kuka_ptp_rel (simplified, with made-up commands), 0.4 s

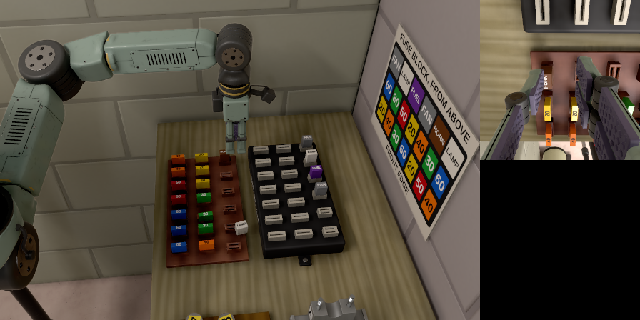R joints -85 108 83 92 71 96 -9, 646 315 104, 0 0 -100, 1 -100 0, 32. Torso joints 583. Base. Camera 587 -424 823, 7 68 -73, 100 -9 1

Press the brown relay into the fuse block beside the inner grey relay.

PTP_REL {A1 -3.52, A2 -1.52, A3 0.72, A4 2.67, A5 1.34, A6 -1.36, A7 1.33}
